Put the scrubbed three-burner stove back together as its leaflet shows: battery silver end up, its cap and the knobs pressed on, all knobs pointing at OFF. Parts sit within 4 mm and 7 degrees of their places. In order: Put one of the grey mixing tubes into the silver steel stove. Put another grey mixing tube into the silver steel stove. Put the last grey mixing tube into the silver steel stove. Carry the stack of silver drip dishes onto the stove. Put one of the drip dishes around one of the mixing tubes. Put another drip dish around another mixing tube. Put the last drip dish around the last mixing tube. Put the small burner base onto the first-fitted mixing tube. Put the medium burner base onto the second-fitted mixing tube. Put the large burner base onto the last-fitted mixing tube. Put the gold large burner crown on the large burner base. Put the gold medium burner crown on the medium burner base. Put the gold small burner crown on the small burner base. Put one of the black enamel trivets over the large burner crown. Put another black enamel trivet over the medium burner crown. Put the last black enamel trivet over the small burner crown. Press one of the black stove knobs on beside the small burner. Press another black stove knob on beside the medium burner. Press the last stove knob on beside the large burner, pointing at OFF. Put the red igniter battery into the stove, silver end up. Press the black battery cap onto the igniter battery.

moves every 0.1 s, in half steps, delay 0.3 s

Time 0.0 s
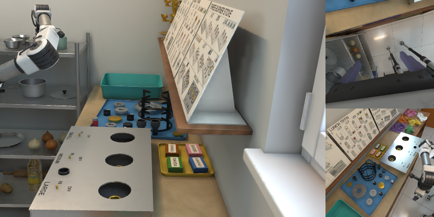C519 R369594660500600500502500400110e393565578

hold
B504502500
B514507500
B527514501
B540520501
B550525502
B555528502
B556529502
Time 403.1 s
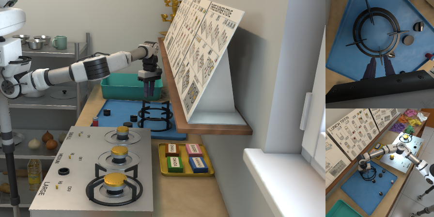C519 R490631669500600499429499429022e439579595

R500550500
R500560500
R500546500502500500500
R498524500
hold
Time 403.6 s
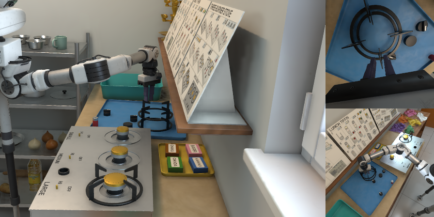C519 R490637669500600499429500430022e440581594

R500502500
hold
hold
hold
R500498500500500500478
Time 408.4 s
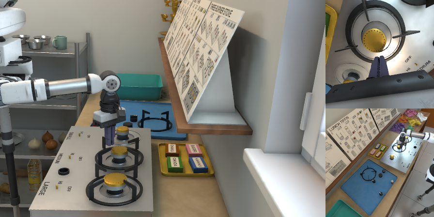C519 R459639544500600501432500426003e371587522

R500502500500500500519
hold
hold
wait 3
R500496500
R499470504
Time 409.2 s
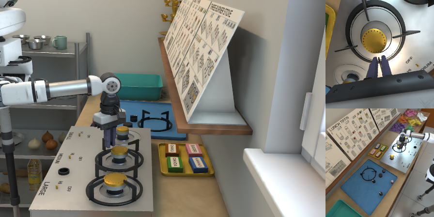C519 R459640544500600501432500426019e371588522

R499440512
R503422538
R507424565
R515448592
R518474605500502500500
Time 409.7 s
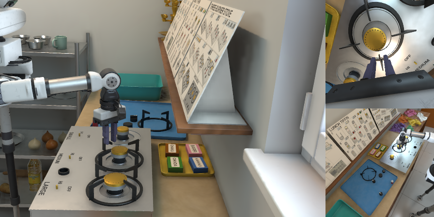C519 R459634545500600500432500426022e371585523

R523496612
R522508614
R524514615
R524516613500502500500
R524514613
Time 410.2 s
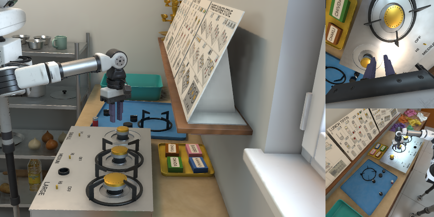C519 R463623567500600500432500427022e382577528

R524514613
R526514613
R527516611
R529516612500502500500
R531514612
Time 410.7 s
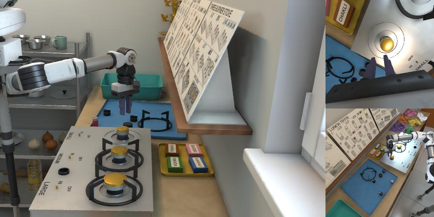C519 R469626596500600500431500428022e400575538

R531514612
R531514610
R533514611502502499500
R533514611
R533514611
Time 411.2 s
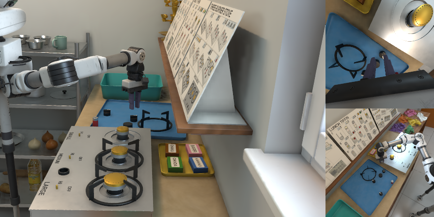C519 R476630625500600499430499428022e419575555

R534516609
R534526607
R530536598500502500500
R522546573
R515548543
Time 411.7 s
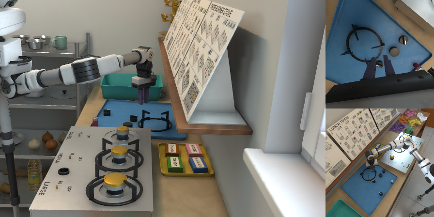C519 R485634653500600500430500429022e434578578

R506534516
hold
R500502500
hold
hold
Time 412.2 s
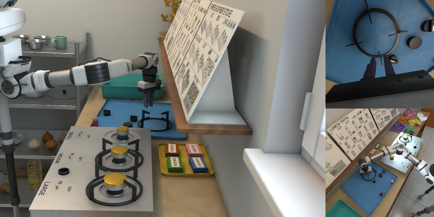C519 R490644669500600499429499430022e440584593

hold
hold
hold
R500500498
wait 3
R500526502
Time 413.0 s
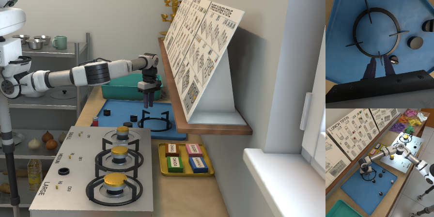C519 R490644668500600500429500430022e440584593

R500550502
R498558500
R500544500
R500524500
hold
hold
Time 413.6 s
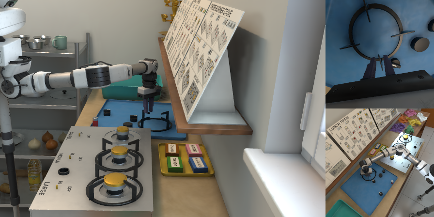C519 R490652669500600500429500429022e441588593

hold
R500500500500500500478
hold
hold
hold
hold
